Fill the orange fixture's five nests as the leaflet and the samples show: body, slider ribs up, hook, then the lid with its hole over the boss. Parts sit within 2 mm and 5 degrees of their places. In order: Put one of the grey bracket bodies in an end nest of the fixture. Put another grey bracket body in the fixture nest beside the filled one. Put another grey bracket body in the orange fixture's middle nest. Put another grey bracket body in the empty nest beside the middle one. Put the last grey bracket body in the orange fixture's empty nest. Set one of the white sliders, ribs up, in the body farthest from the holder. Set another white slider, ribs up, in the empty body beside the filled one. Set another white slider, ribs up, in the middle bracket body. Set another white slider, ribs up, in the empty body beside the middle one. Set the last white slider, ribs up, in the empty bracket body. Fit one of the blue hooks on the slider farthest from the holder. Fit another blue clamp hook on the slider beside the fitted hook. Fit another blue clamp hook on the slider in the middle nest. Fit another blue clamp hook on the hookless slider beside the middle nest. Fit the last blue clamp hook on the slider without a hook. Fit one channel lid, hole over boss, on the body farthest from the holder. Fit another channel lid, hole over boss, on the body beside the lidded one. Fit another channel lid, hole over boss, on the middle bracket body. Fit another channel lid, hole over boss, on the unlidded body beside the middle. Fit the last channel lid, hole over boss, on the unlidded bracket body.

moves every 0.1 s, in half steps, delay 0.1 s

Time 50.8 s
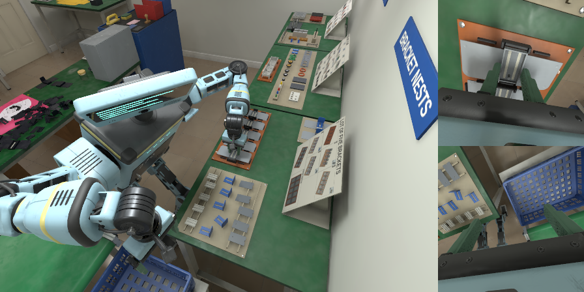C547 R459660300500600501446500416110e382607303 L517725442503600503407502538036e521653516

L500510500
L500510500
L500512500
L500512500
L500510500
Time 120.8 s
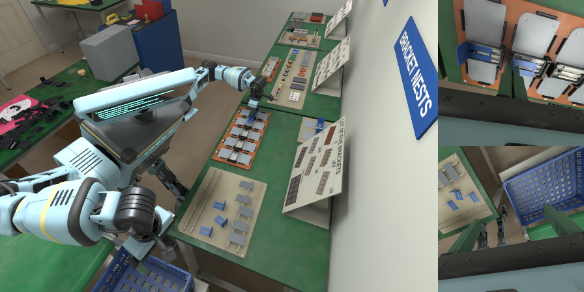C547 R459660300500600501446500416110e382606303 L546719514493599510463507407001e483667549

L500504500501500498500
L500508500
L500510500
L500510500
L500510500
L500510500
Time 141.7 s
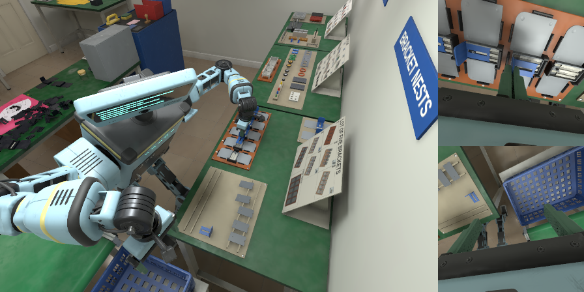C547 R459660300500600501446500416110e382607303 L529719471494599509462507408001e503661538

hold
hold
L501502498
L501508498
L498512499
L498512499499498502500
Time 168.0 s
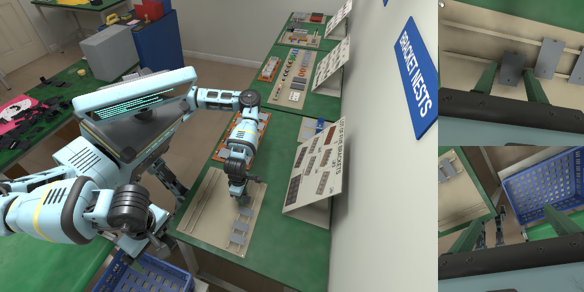C547 R455660301500600500447500415110e378606302 L523731378520598492461501408048e532656455

hold
hold
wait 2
L503486506502502501500
L506470519502506501500
L512462550504516502500
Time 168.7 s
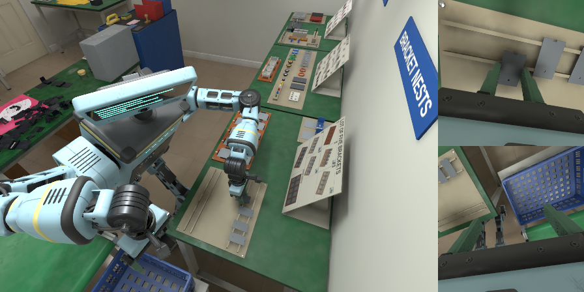C547 R455660301500600500447500415110e378606302 L524729379519598493460501408036e532654457

L518464580505528503500
L523474599507534504500
L522484605510536503500e499486606
L521490607510538503500e492486607
L521490607508538502500
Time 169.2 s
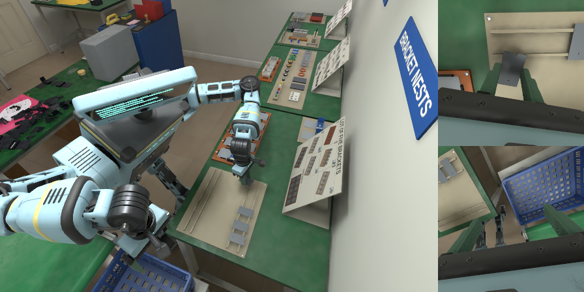C547 R456660301500600500447500415110e378606302 L529722400516599494439505421036e533650478

L520490606507538504500
L520490606507538504500
L520490606507538504500
L518492605505536503500
L515492606505538503500
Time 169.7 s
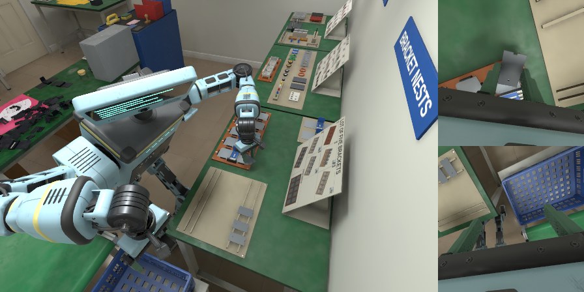C547 R455660301500600500447500415110e378606302 L535719429512599496415508448036e525651508

L514490608505538503500
L514490608505538503500
L514492608505538503500
L512492607505540503500
L512490607505540503500
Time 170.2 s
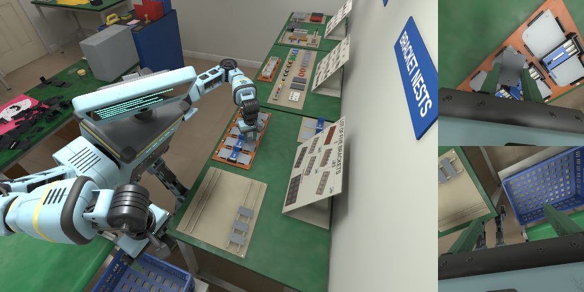C547 R455660301500600500447500415110e378606302 L539716462507600498401506485036e503659537

L511490609505538503500
Re500500500 L511492609505538503500e431532542
L511492610504540505500e436534534
L508496607504540505500e439532528
L506524594504534502500
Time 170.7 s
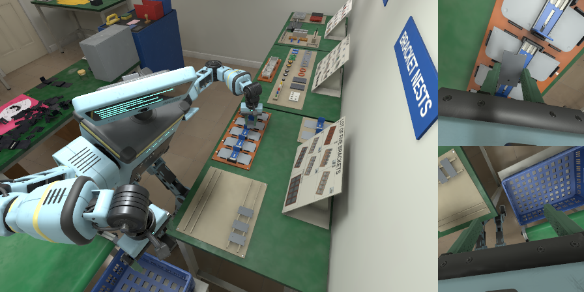C547 R455660301500600500447500415110e378606302 L541714489503600500402503517036e488666547

L505550575504526502500
L502554547504516502500
L500542516
L501524503500502500500
hold
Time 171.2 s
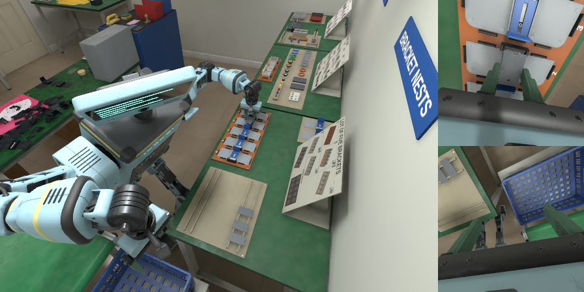C547 R455660301500600500447500415110e378606302 L542725506500600502407499537036e479669551

hold
hold
L500502500
L502506501501500498500
L501508503
L501508503
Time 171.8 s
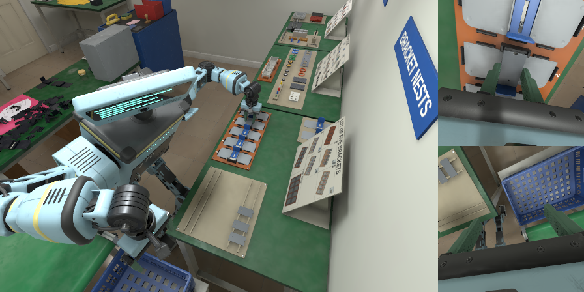C547 R455660301500600500447500415110e378606302 L542726506501600502407500537036e478669551

L501510503
L500510500
L500506500
hold
hold
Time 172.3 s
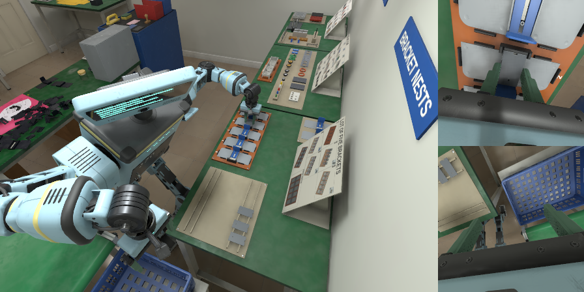C547 R455660301500600500447500415110e378606302 L542728507501600502407500537036e478669551

L500500500500502500510
L500500500500502500509
hold
hold
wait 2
L501484498500498500500e497508501
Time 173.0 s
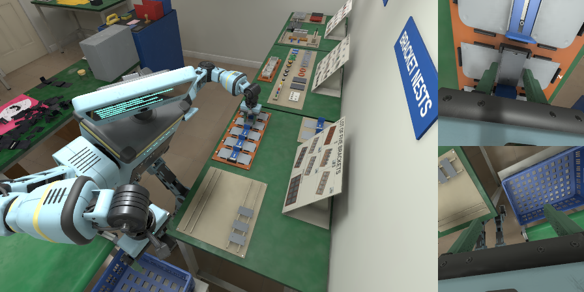C547 R455660301500600500447500415110e378606302 L542728507501600502408500538045e478669551

L500464491
L495446468500490500500
L492440439500480500508
L489460412500472500500
L486486397499468502500
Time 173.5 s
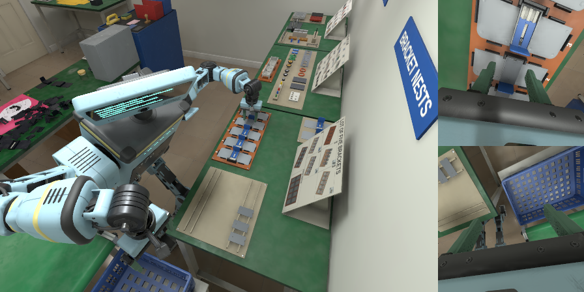C547 R455660301500600500447500415110e378606302 L541716494502600502403501525053e485667548

L484502391499466502500
L485502389499464502500
L484502387499464502500
L486502388500464500500
Re500500500 L485502389500464500500e580464425
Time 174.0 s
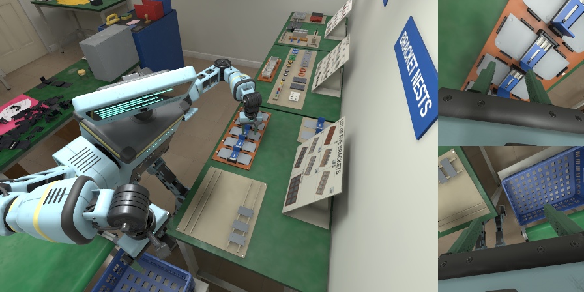C547 R455660301500600500447500415110e378606302 L537716467501600502400501496053e502660538

L487502390500464500500e574460418
L487500390500464500500
L487502390500464500500
L487502390498464499500
L487502390498464499500e546476395
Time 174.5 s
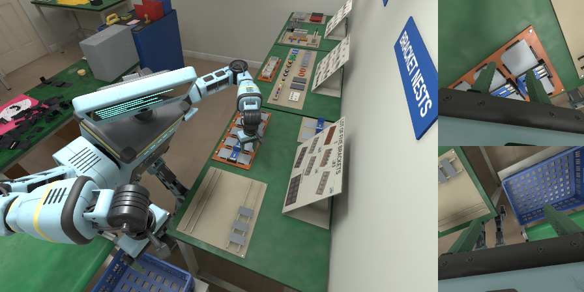C547 R455660301500600500447500415110e378606303 L534717436501600502407502463053e522651515

L488502389500464500500
L489502390500464500500
L488504389498464499500
L488502389498466499500
L488502389500466500500e506496389
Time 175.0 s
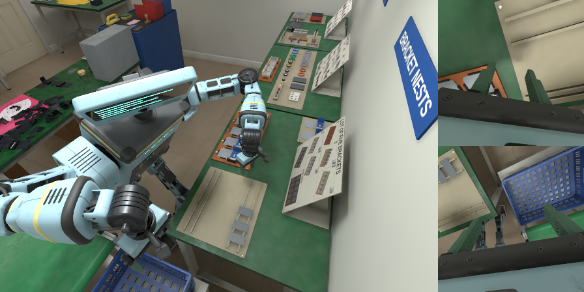C547 R455660301500600500447500415110e378606302 L529718403500600501426501432053e533647478

L489502387498464499500e497494384
L489504387498464499500
L488506389498466499500
L489514391498466499500
L490520401499470497500
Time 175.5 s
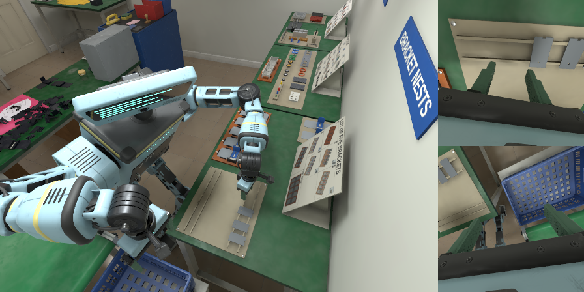C547 R455660301500600500447500415110e378606302 L525719372500600501453501412053e529649448

L494526431501480498500
L498526462498488499500
L500518487
hold
hold
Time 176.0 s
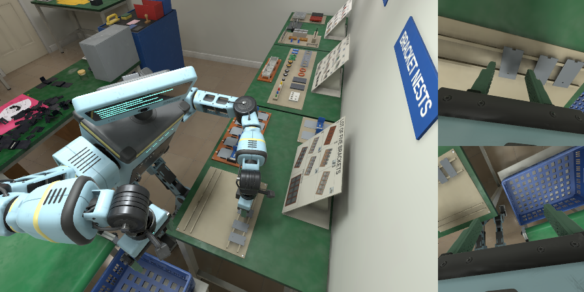C547 R455660301500600500447500415110e378606302 L524724362500600500462500407053e526653438

hold
L501514503
L501528503
L499532502
L500524500
L500516500
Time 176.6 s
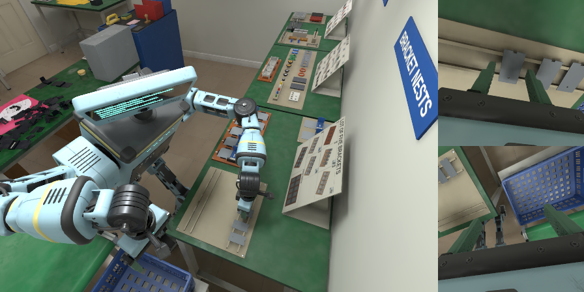C547 R455660301500600500447500415110e378606302 L524730362500600500462500407053e526656438

L500510500
hold
hold
L500500500500500500480
hold
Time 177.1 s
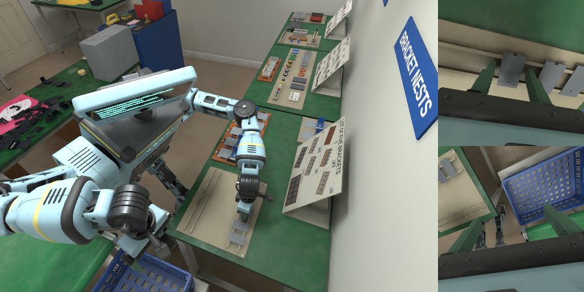C547 R455660301500600500447500415110e378606302 L524732362500600500462500407053e526656437

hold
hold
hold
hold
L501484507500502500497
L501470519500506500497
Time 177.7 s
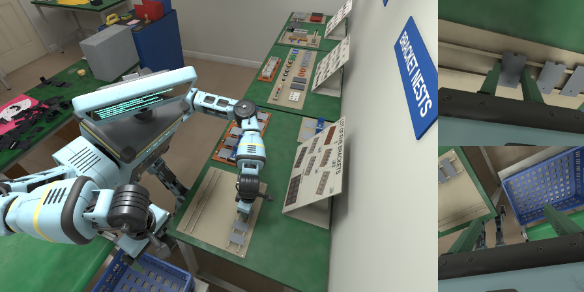C547 R455660301500600500447500415110e378606302 L524732362500600500462500407036e526656437

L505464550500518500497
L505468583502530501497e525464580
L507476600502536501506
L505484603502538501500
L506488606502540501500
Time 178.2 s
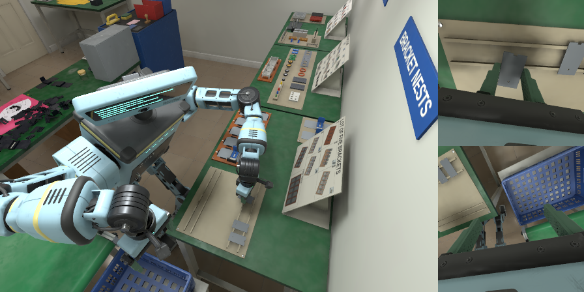C547 R455660301500600500447500415110e378606302 L526724378501600500445501417037e531649453

L504490605501538503500
L504492605501538503500
L506490606500538500500
L507490604500538500500e487496604
L507490604502540501500e479494605
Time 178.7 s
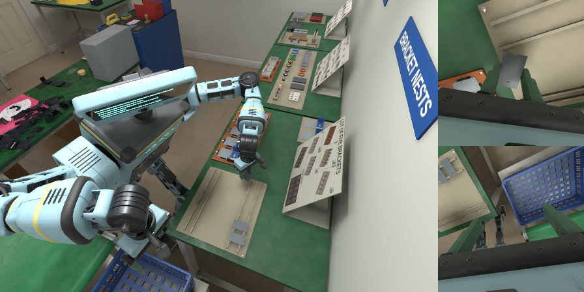C547 R455660301500600500447500415110e378606302 L528720409501600500417501445036e532648488

L506490601502540501500
L506492601502538501500
L506492601500538500500
L506490601500538500500
L505490603502538501500
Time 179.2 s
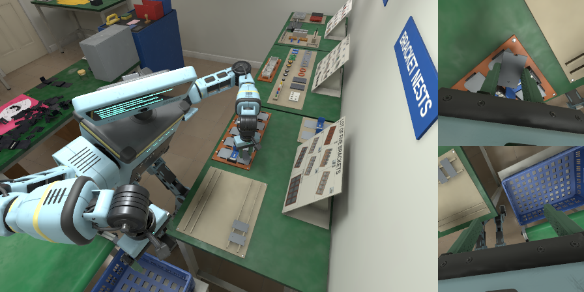C547 R455660301500600500447500415110e378606302 L530718434501600501403502475036e524650511

L508490602502540501500
L509490601500540500500
L509490601500538500500
L508492602500538500500
L508498598503538499500
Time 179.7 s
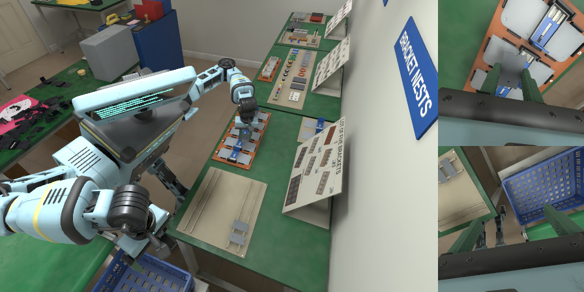C547 R455660301500600500447500415110e378606302 L532715466501600501401501514036e501660539

L508524586503534499500e429540543
L506550569500528500500e445532529
L503554540500516500500e465518518
L502544517
L502522501501502498500
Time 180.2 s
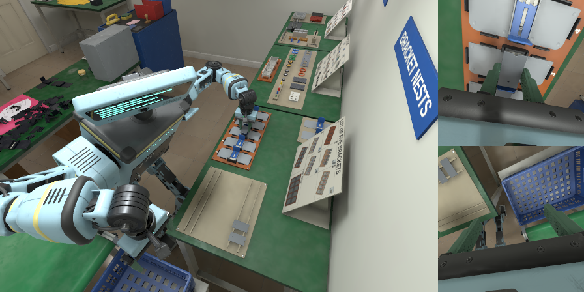C547 R455660301500600500447500415110e378606302 L533723484501600502407500537036e488666547

hold
L500500500
hold
hold
L501504503
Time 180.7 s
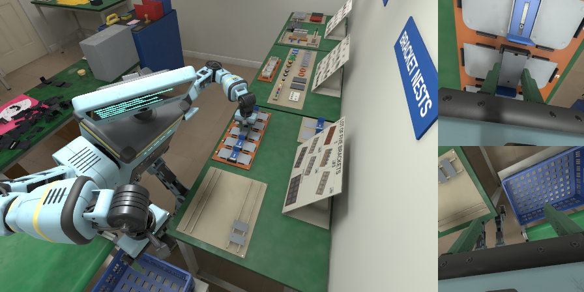C547 R455660301500600500447500415110e378606302 L534726484502600502407501538036e488666547

L502508505
L502508505
L501508503
L500506500
hold
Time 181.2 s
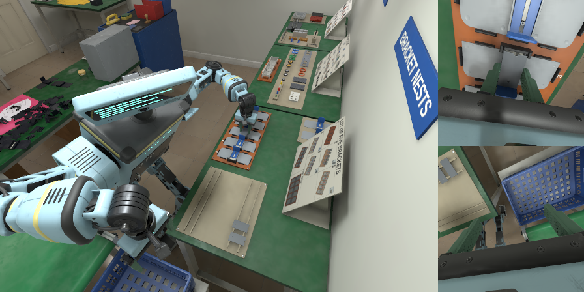C547 R455660301500600500447500415110e378606302 L534728485501600502407500538036e488667547

hold
L500500500500498500510
L500500500500498500509
hold
hold
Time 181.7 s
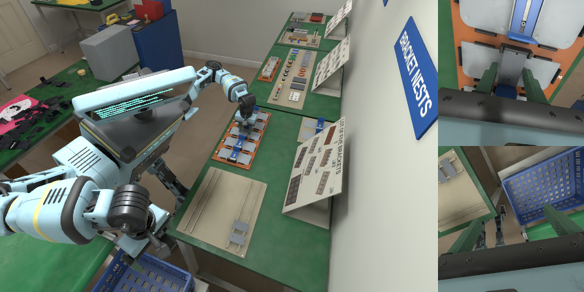C547 R455660301500600500447500415110e378606302 L534728485502600502407501537045e488667547

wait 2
L500484500
L499466493
L497448471500492500500
L495442447500482500503
L490462422500472500500
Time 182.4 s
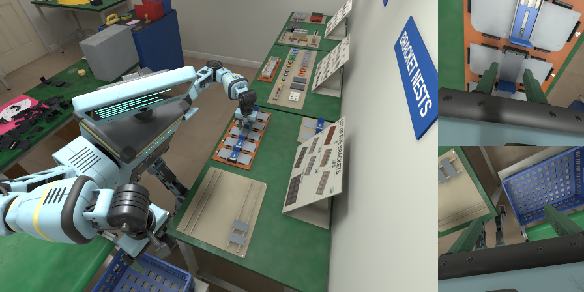C547 R455660301500600500447500415110e378606302 L534720481502600502406501533046e490666546

L487486402499468502500
L487500395499466502500
L487504395500464500500
Re502500501 L487504395500464500500e579458413
L488504396499464502500
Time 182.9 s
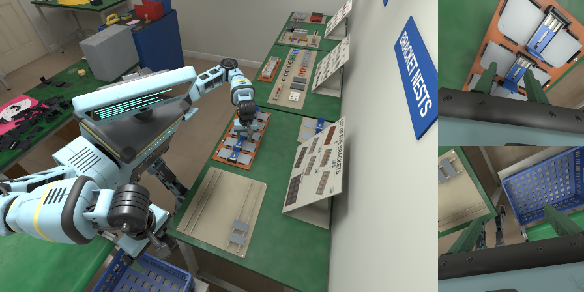C547 R455660301500600500447500415110e378606303 L530717451501600502400501500048e514654526

L488502396500464500500
L488504396500464500500
L489504394500464500500e549478390
L489504394498464499500e538478393
L489504394498464499500
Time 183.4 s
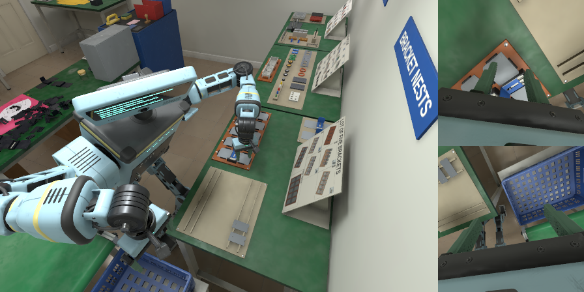C547 R456660301500600500447500415110e378606303 L527718421501600502406501467048e529647497

L489504394500464500500
L490504392500466500500
L489506394498466499500
L490504392498464499500e499498397
L489504394498464499500e491496395
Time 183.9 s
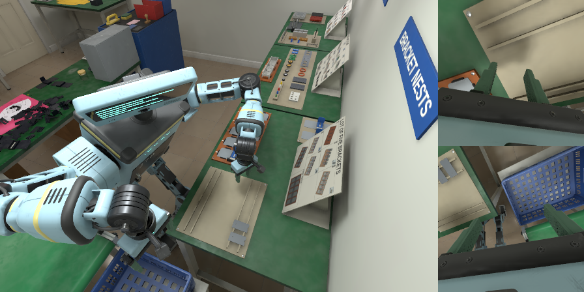C547 R455660301500600500447500415110e378606303 L523719395500600501420501440048e533646473

L490504392499466497500
L489504394498466499500
L489506394500466500500
L490506392498466499500
L491510395498466499500
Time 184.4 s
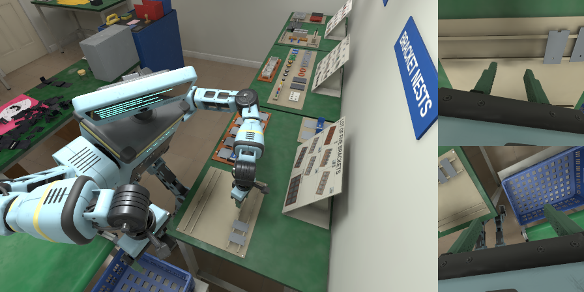C547 R455660301500600500447500415110e378606303 L519721363500600501446501416048e526649439

L492512402499468497500
L493516430499478497500
L497518460498488499500
L501512485
L502504496
